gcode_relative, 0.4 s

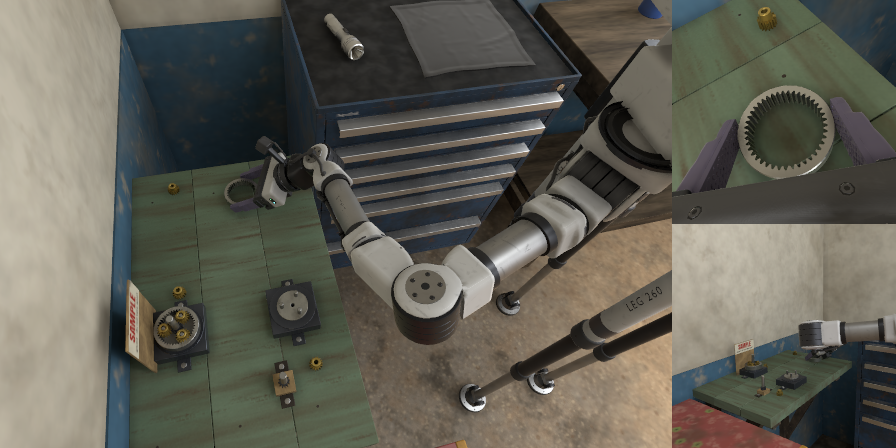R 828 -254 28, 77 -24 -59, -30 -95 0, 77. Camera 765 321 786, -15 -51 -85, -98 18 6

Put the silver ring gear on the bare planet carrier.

G91 G1 X-17.8 Y65.9 Z43.1 A0.1 B0.1 C3.7 S67.3
